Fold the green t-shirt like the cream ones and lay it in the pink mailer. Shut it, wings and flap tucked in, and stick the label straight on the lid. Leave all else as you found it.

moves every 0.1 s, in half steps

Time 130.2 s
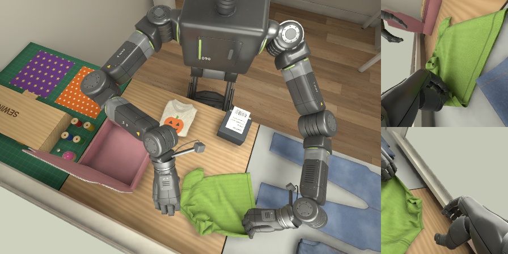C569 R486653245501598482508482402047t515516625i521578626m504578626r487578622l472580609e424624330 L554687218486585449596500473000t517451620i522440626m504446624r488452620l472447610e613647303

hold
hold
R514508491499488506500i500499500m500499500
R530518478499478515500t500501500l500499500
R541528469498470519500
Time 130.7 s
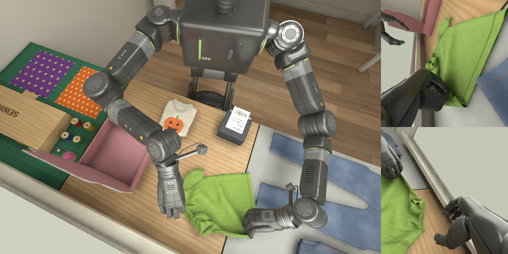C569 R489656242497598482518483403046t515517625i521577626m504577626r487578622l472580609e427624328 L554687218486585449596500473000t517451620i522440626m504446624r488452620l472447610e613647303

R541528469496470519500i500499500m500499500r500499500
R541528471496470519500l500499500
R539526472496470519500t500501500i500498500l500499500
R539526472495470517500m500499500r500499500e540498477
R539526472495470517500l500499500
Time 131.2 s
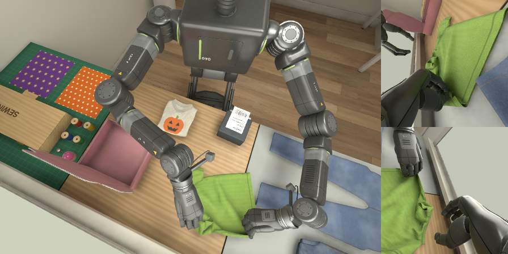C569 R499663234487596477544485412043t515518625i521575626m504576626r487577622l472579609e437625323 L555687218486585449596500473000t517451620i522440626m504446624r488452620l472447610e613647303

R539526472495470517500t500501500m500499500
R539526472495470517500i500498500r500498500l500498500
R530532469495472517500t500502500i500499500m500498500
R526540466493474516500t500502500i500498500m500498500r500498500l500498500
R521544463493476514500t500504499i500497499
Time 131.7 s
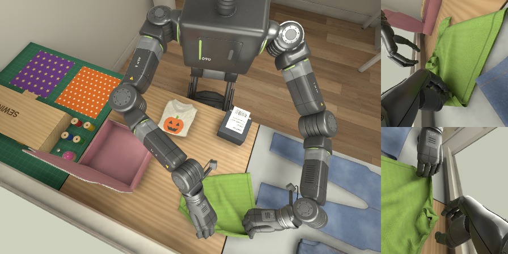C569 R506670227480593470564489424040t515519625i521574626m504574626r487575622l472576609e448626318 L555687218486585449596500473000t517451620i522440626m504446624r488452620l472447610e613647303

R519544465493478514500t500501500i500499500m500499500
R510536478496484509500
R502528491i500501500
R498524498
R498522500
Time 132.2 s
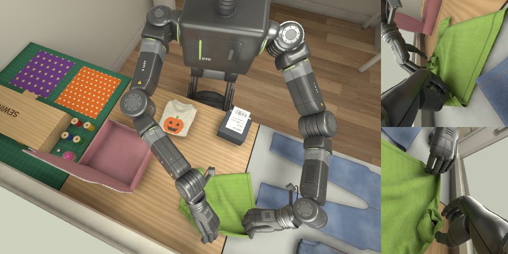C569 R509680221478591465573492432038t515520625i521573625m504573626r487574622l472576609e455631317 L554687218486585449596500473000t517451620i522440626m504446624r488452620l472447610e613647303

R498522498
R498522500
R498514500
R498504502
hold
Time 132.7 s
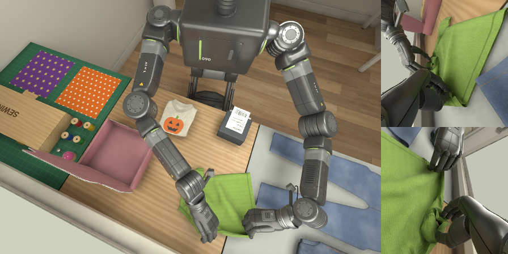C569 R509684220478591465573491432038t515520625i521573625m504573626r487574622l472576609e456633317 L555687218486585449596500473000t517451620i522440626m504446624r488452620l472447610e613647303

hold
hold
hold
R496496503
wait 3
Rt500503500i500498500m500497500r500497500l500497500
Rt500505499m500498499r500493500l500494500
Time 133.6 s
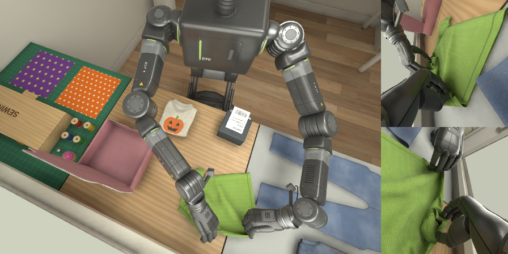C569 R508683220478591465573491432035t515521625i521572625m504572626r487572622l472574609e456633317 L555687218486585449596500473000t517451620i522440626m504446624r488452620l472447610e613647303

Rt500502500m500498500r500498500l500498500
hold
Rt500501500i500497500m500498500r500499500l500499500
Rt500503500i500498500m500499500r500495500l500495500
Rt500510498i500495499m500497499
Rt500501500i500499500m500499500r500499500l501499500
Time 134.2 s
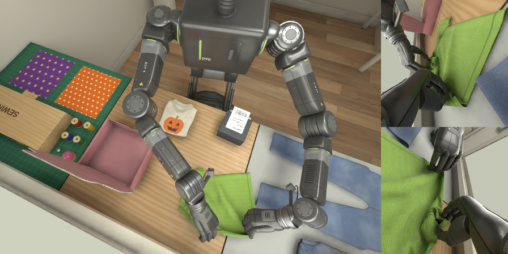C569 R508683220478591465573491432024t515529624i521567625m504569625r487566622l472568609e456633317 L555687218486585449596500473000t517451620i522440626m504446624r488452620l472447610e613647303

Rt500505499i500496500m500498500r500497500l501497500
Rt501508498i500495499m500497499r500497500l500497500
Rt501510498i500494499m500496499r500496500l500496500
Rt501510497i500494498m500496499r500497500l500497500
R498498502t500509498i500494499m500496500
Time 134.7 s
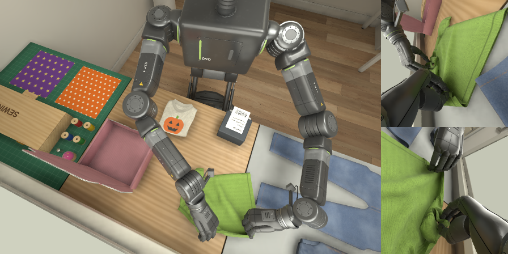C569 R508683220478591465573491432008t516539621i521560624m504564624r487562622l473564609e456633317 L555687218486585449596500473000t517450620i522440626m504446624r488452620l472447610e613647303

Rt501511496i500493498m500495499r500498500l500498500
Rt501512496i500493498m500495499r500498500l500498500
Rt501513495i500491498m500495499r500497500l500497500
Rt502515494i499489497m500495499r500497500l500497500
Rt502517492i499487496m500494499r500497500l500497500
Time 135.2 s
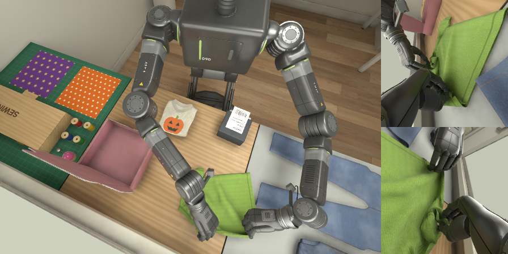C569 R508684220478591465573491432000t516544621i521558624m504558623r487558622l472560609e456633317 L555687218486585449596500473000t517450620i522440626m504446624r488452620l472447610e613647303

R498498502t502520490i499485494m500493498r500496500l500497500
Ri500484494l500497500
Rt503522489i499483494m501494498r500497500l500497500
Rt503524488i499482493m501493498
Ri498481492r500498500l500498500
Rt504525487i499480492m500493497r500498500l500498500
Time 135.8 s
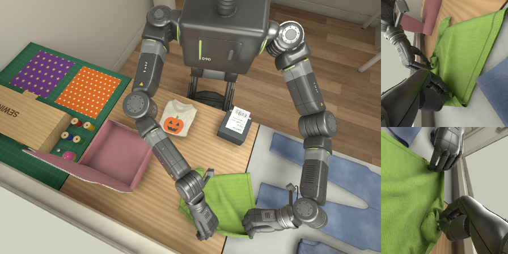C569 R508684220478591465573491432000t516545621i520558625m504556624r487554622l472556609e456633317 L555687218486585449596500473000t517450620i522440626m504446624r488452620l472447610e613647303

Rm500492497
Rr500498500l500498500
Rt505526486i501479491
Rm501492496
hold
Ri501478491
hold
Rm500491496
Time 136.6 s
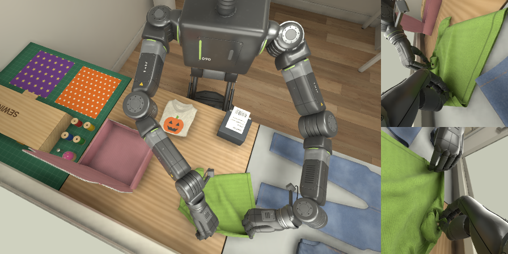C569 R508684220478591465573491432000t516545621i523557626m504555624r487551622l472553609e456633317 L555687218486585449596500473000t517450620i522440626m504446624r488452620l472447610e613647303

Rr500499500l500499500
R496490503498500500500t503526486 L498494502
R496480501496496503500 L498490502
R494470499496494503500 L498484502
R494466499496494503500t503527485m501492496r500499500e496480499 L498484502
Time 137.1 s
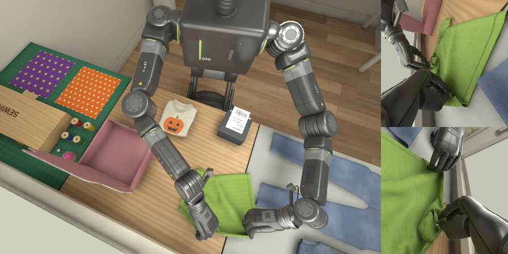C569 R508681220477590463574491433000t516546621i524557626m503554624r487550622l472552609e455632317 L554686218486585449596500473000t517450620i522440626m504446624r488452620l472447610e614647303

R492466502496494503500 L498484502
R494466501496494503500l500499500 L498484502
R493464504495492505500 L497478505
R487458505489490506500 L497470507
R483454508487488509500 L496462509e509482496
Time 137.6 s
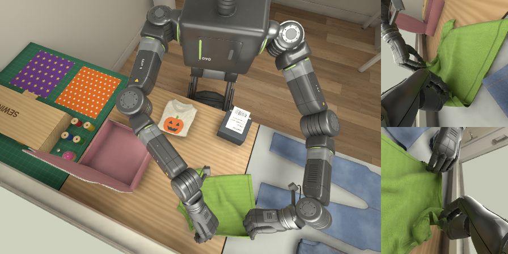C569 R506673220477588458578491439000t517546621i524557626m503554624r487549622l472551609e452627317 L554682218486585449596500473000t517450620i522440626m504446624r488452620l472447610e614645303

R481452508486486509500 L494458509
R483454508486486509500 L494458509
R481456508486486509500 L496458509
R483454508487486509500 L498458509
R481454508487486509500 L496458509
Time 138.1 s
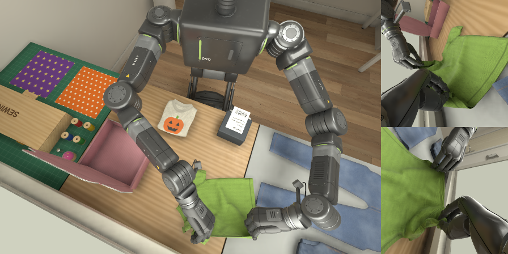C569 R502662220476580445586491449000t516546621i524557626m503554624r487549622l472551609e444624319 L553673220486585449596500473000t517450620i522440626m504446624r488451620l472447610e617641302

R485464507489488506500m501491496e479482508 L497466507
R489480504 L497482505
Ri495478490
hold
L500498502
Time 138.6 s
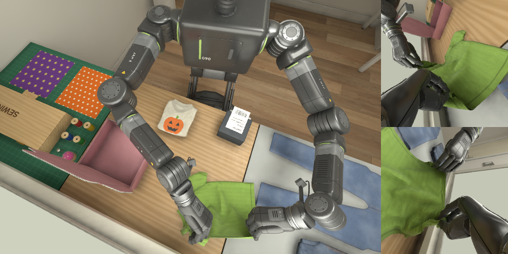C569 R500657221477576440589491454000t517546621i526557626m503554624r487549622l472551609e441621320 L553669220486585449596500473000t517450620i522440626m504446624r488451620l472447610e617639302

Ri494479491
R499496504
L497496505
Ri498477490r500499500 L497494505
hold
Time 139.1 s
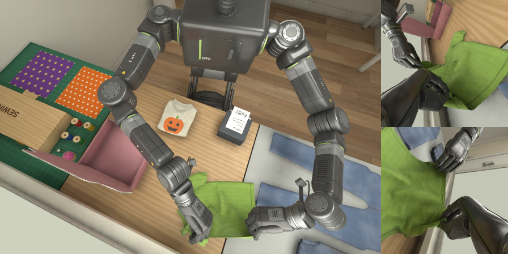C569 R500657221477577440589491454000t514546621i521557626m503554625r487549622l472551609e441621320 L553668220486585449596500473000t517450620i522440626m504446624r488451620l472447610e617639302

Rl501499500
hold
Rt505527485
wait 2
Rm502490495
hold
R498490509 L500490508500500502500
R499480523501498496500t505527485 L502476520503500505500
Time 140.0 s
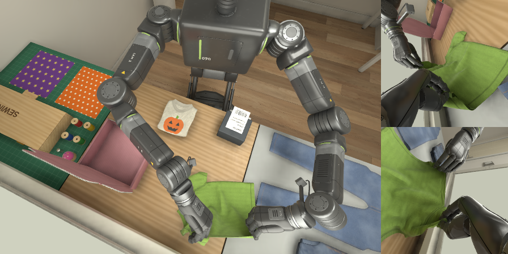C569 R500656221477577440588491454000t514547621i521558627m504555625r487548622l473550609e441621320 L553667221485585450596501473000t517450620i522440626m504446624r488451620l472447610e617639302

R497468533500496492500 L504464528506500507500
R498464539502496491500 L504458532508500509500
R495464538502498491500 L502458532508500509500
R497464537504498491500 L504458532508500509500
R497466537504496491500 L504458532508500509500
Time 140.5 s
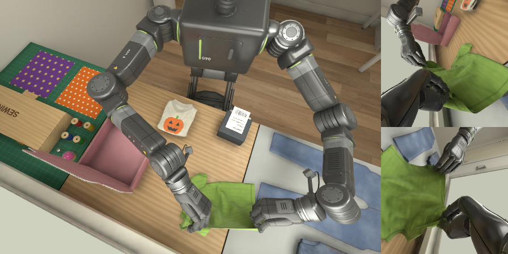C569 R500649230484579441589486457000t514547622i521558627m504555625r487548622l473550609e434619324 L554658228479587455596509473000t517450620i522440626m504446624r488451620l472447610e622638305

R498464539502496491500 L504458532508500509500
R498464539502496491500 L504458532508500509500
R501462543504496489500 L506456538510500508500
R503460542504496489500 L506454540509500506500e522484510
R503460544504496489500 L506454540507500507500
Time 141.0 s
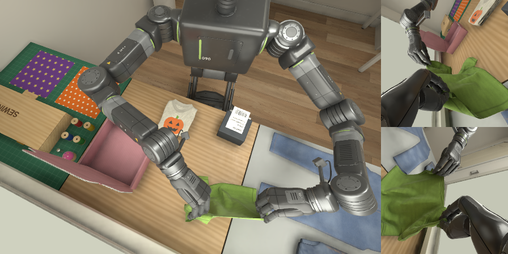C569 R501640239493582443589479459000t514547622i521558627m504555625r487548622l473550609e427617328 L555648237474588461595517474000t517450620i522440626m504446624r488451620l472447610e627636307

R501460545504498489500e477484517 L506454540507500507500
R503458544505496487500 L506454542510500508500
R503458544504496489500 L508454541509500506500
R503460544504496489500 L508456539509500506500
R503460544504496489500 L508454539507500507500
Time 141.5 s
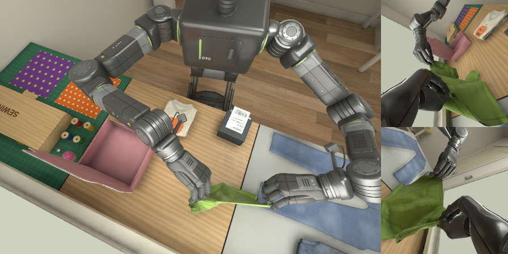C569 R503631250502584446588472461000t514547622i521558627m504555625r487548622l473550609e422614332 L557638246469589467594524476000t517450620i522440626m504446624r488450620l472447610e632633310

R503458542506496489500 L506454540509500506500
R503460544504496489500 L506456540509500506500
R503458544504496489500 L506454540510500508500
R499464545504498489500 L504458542507500507500
R497466547504498491500 L501462543507500507500
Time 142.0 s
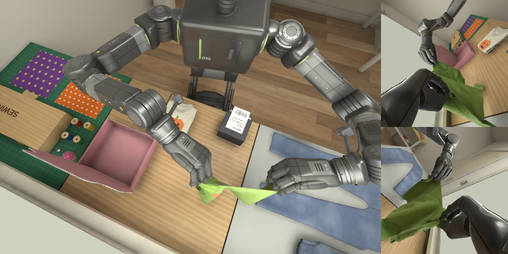C569 R504622260512585449586466463000t514547622i521558627m504555625r487548622l473550609e417612336 L558628256464589474592531478000t517450620i522440626m504446624r488450620l472447610e636630313

R496472550505498493500 L499466543505502505500
R494470550503496493500e478486523 L496468542505502505500
R492470551503498493500 L496468542505502505500e517490513
R494472550503498493500 L495468544505502505500
R494470550505498493500 L497466544505500505500
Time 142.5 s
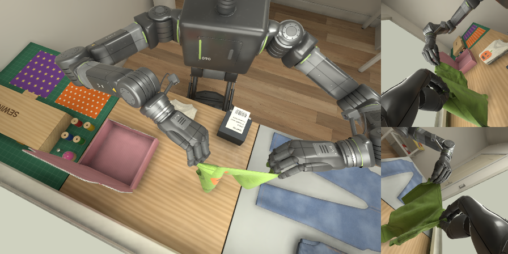C569 R503616271517586451585462463000t514547622i521558627m504555625r487548622l473550609e412609341 L557621265460589478591536478000t517450620i522440626m504446624r488450620l472447610e640628315

R494472550505498495500 L497468544505500505500
R494470550505498495500 L497468544505502505500
R494472550503498493500 L497468544505502505500
R494470550503498493500 L496468542505502505500
R494472550503498493500 L496468542505502505500
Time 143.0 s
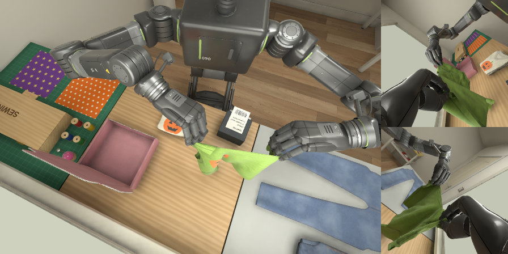C569 R502608284523586454584459464000t514547622i521558627m504555625r487548622l473550609e408608347 L557613276456588482589540478000t517450620i522440626m504446624r488450620l472447610e643627318

R496476540503498495500 L497474535505502505500
R497488523
hold
hold
hold
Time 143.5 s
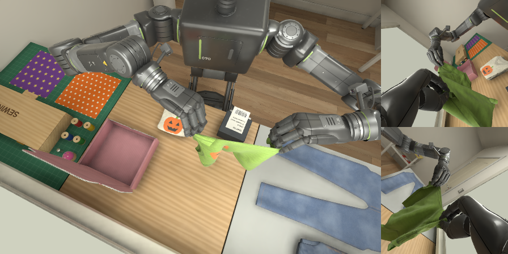C569 R502606288524586456583458464000t514547622i521558627m504555625r487548622l473550609e407607349 L556611279454587485588542479000t517450620i522440626m504446624r488450620l472447610e643626319

hold
hold
hold
hold
hold
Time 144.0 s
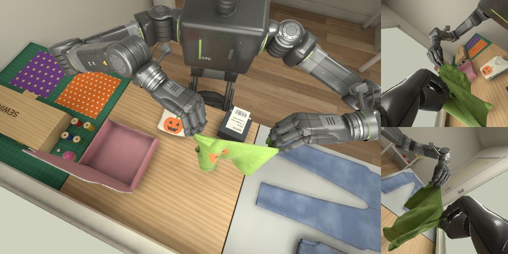C569 R502606288524586456583458464000t514547622i521558627m504555625r487548622l473550609e407607349 L556611280454587485588542479000t517450620i522440626m504446624r488450620l472447610e643626319

hold
hold
hold
hold
hold
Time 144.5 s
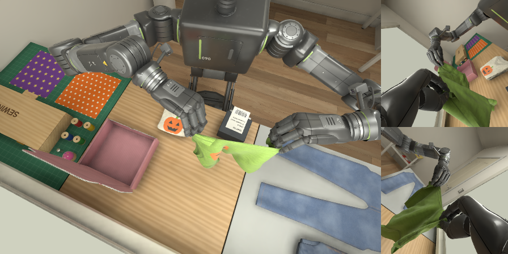C569 R502606288524586456583458464000t514547622i521558627m504555625r487548622l473550609e407607349 L556611280454587485588542479000t517450620i522440626m504446624r488450620l472447610e643626319

hold
hold
hold
hold
hold
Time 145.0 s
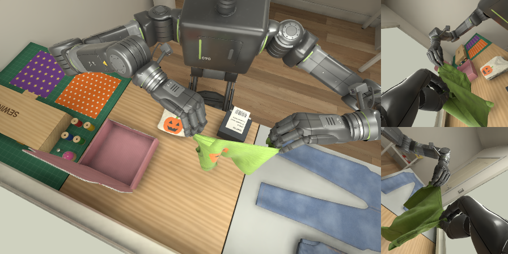C569 R502606288524586456583458464000t514547622i521558627m504555625r487548622l473550609e407607349 L556611280454587485588542479000t517450620i522440626m504446624r488450620l472447610e643626319

hold
hold
hold
hold
hold
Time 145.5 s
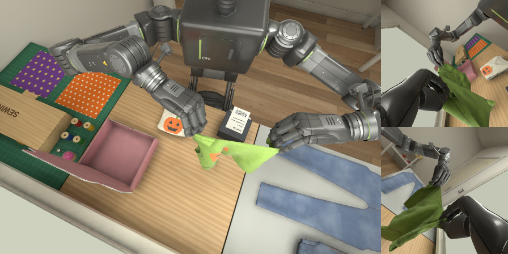C569 R502606288524586456583458464000t514547622i521558627m504555625r487548622l473550609e407607349 L556611280454587485588542479000t517450620i522440626m504446624r488450620l472447610e643626319

hold
hold
hold
hold
hold
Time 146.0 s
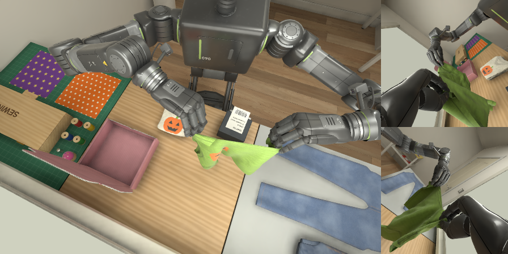C569 R502606288524586456583458464000t514547622i521558627m504555625r487548622l473550609e407607349 L556611280454587485588542479000t517450620i522440626m504446624r488450620l472447610e643626319

hold
hold
hold
hold
hold
hold
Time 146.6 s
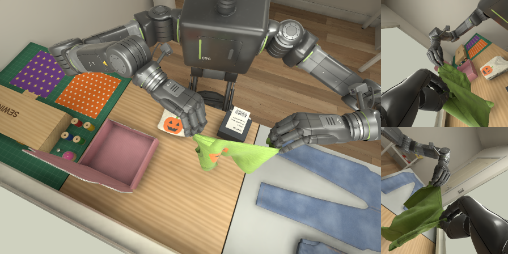C569 R502606288524586456583458464000t514547622i521558627m504555625r487548622l473550609e407607349 L556611280454587485588542479000t517450620i522440626m504446624r488450620l472447610e643626319

R492496520502498500500 L493496516502502500500
R483496536502496500500 L485496528502506500500
R477496548504494497500 L479496537502510500500
R477498550504494497500 L479496535502512500500
R479498549504494499500 L479498535504512497500
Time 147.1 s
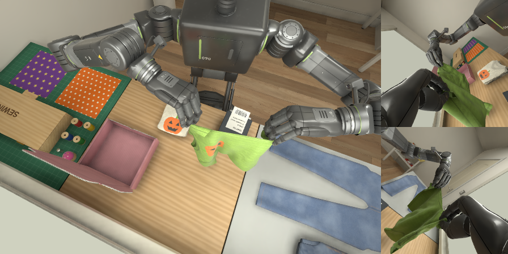C569 R499606295527587458584457466000t514547622i521558627m504555625r487548622l473550609e403608354 L553611285454588488587542474000t517450620i522440626m504446624r488450620l472447610e642626318

R479500547504494499500 L481498535504510499500
R479498547504494499500e480500541 L481498535504510499500
R480500543 L484500530504510499500
R489508518500498502500 L488510511500506498500
R496522489499500504500 L495522487495500497500
